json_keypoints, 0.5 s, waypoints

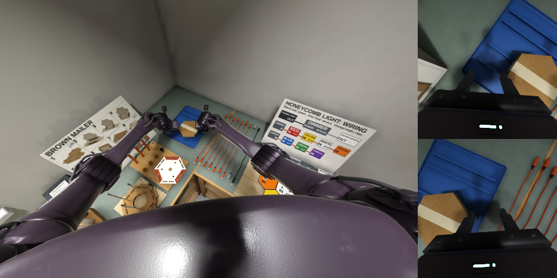R 656 -62 66, 44 -5 -90, -11 -99 0, 58. L 677 150 65, 44 -4 -90, -10 -100 -1, 59. Base. Head -8 58. Camera 126 -9 788, 52 -7 -85, -14 -99 0
{"right": {"points": [603.1, -56.3, 173.4, 660.0, -23.4, 65.6, 651.6, -101.2, 65.8]}, "left": {"points": [624.9, 154.3, 173.3, 673.3, 110.4, 65.1, 681.1, 189.1, 65.6]}, "base": [0.0, 0.0, 0.000], "head": [-0.140, 1.013]}

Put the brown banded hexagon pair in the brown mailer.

{"right": {"points": [603.3, -53.5, 176.2, 660.0, -18.9, 68.7, 651.9, -97.9, 68.3]}, "left": {"points": [624.6, 151.5, 176.1, 671.9, 100.7, 68.3, 681.4, 190.4, 67.9]}}
